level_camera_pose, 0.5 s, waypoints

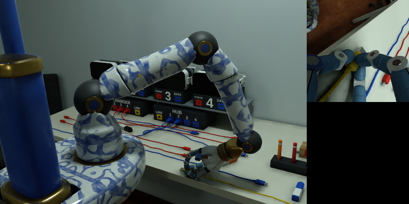R 86 595 975, -72 57 39, 15 -42 89, 7, tips 0 -14 145, 5 3 141, -11 10 146. Base. Camera 612, -2 33 94, 100 6 0
R521649494428557539515458589007t500500500i500500500m500500500 B500500500

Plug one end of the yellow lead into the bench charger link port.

R521645494428557539515458589000t500505498i502501502m505490496
